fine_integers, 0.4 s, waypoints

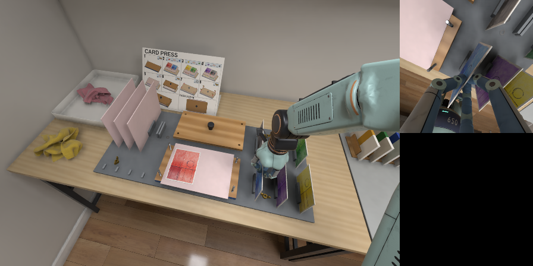R 386 79 139, 0 1 -100, 1 -100 -1, 0, tips 0 -9 147, 6 5 146, -6 5 147. Base. Camera 45 227 738, 60 14 -79, 23 -97 0
38637,7902,13922,-31345,-153,5,0,0,-871,14713,616,469,14646,-582,457,14650,0,0,0

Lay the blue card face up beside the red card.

38925,13896,19584,-29428,-136,-484,0,0,115,14234,-413,-204,13996,462,-300,13984,3,-3,0
